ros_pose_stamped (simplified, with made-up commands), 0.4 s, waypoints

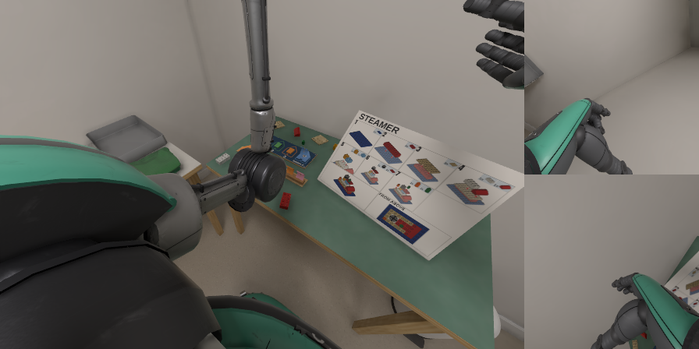R 553 -37 534, 58 80 15, 80 -53 -27, 96, tips 15 -12 123, 21 106 124, 4 106 125, -13 107 122, -28 104 102. L 533 364 672, 98 12 16, 11 -99 6, 68, tips 15 11 123, 15 -100 125, 6 -44 75, -10 -40 68, -21 -39 61. Base. Head 34 44. Camera 97 46 577, 55 40 -73, 56 -83 -4
right_pose: {position: {x: 0.5529, y: -0.0369, z: 0.5340}, orientation: {x: -0.617, y: -0.214, z: -0.620, w: 0.435}}
right_gripper: {position: 0.0960}
right_thumb: {thumb_x: 0.0150, thumb_y: -0.0120, thumb_z: 0.1231}
right_index: {index_x: 0.0211, index_y: 0.1056, index_z: 0.1242}
right_middle: {middle_x: 0.0040, middle_y: 0.1063, middle_z: 0.1253}
right_ring: {ring_x: -0.0125, ring_y: 0.1067, ring_z: 0.1216}
right_little: {little_x: -0.0281, little_y: 0.1044, little_z: 0.1022}
left_pose: {position: {x: 0.5330, y: 0.3637, z: 0.6723}, orientation: {x: -0.644, y: -0.059, z: -0.762, w: 0.023}}
left_gripper: {position: 0.0683}
left_thumb: {thumb_x: 0.0153, thumb_y: 0.0112, thumb_z: 0.1232}
left_index: {index_x: 0.0154, index_y: -0.1005, index_z: 0.1254}
left_middle: {middle_x: 0.0060, middle_y: -0.0436, middle_z: 0.0748}
left_ring: {ring_x: -0.0097, ring_y: -0.0398, ring_z: 0.0675}
left_little: {little_x: -0.0212, little_y: -0.0387, little_z: 0.0605}
base: {forward: 0.0000, left: 0.0000, turn_left: 0.000}
head: {pan: 0.595, tilt: 0.767}

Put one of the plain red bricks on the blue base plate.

right_pose: {position: {x: 0.5529, y: -0.0368, z: 0.5341}, orientation: {x: -0.617, y: -0.214, z: -0.620, w: 0.435}}
left_pose: {position: {x: 0.5328, y: 0.3557, z: 0.5953}, orientation: {x: -0.701, y: -0.063, z: -0.710, w: 0.024}}
left_gripper: {position: 0.0427}
left_thumb: {thumb_x: 0.0154, thumb_y: -0.0101, thumb_z: 0.1242}
left_index: {index_x: 0.0154, index_y: -0.0871, index_z: 0.1250}
left_middle: {middle_x: 0.0060, middle_y: -0.0435, middle_z: 0.0744}
left_ring: {ring_x: -0.0098, ring_y: -0.0398, ring_z: 0.0656}
left_little: {little_x: -0.0210, little_y: -0.0386, little_z: 0.0602}
